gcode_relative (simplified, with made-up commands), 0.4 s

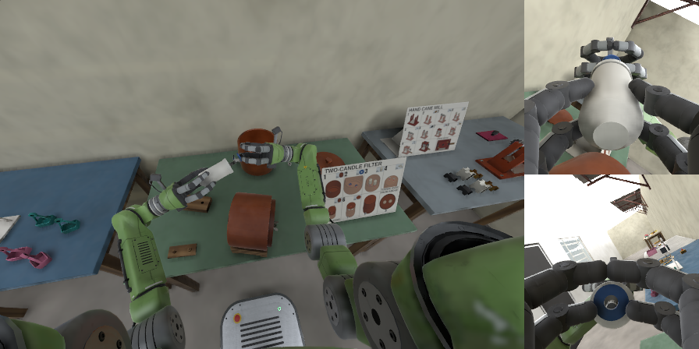R 533 -15 413, -7 96 27, 85 20 -49, 0, tips 18 -9 130, 18 4 130, -18 19 130, -18 -20 130. L 481 94 368, 33 -92 21, -85 -19 49, 26, tips 19 20 145, 18 -22 145, -18 -22 145, -18 21 145. Base. Head -10 50. Camera 109 -13 798, 63 -11 -77, -17 -98 0

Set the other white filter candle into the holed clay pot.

T1 G91 G1 X-6.1 Y10.3 Z-7.5 A0.0 B0.0 C0.0 S0.5
T2 G91 G1 X0.0 Y0.0 Z0.0 A0.0 B0.0 C0.0 S10.8
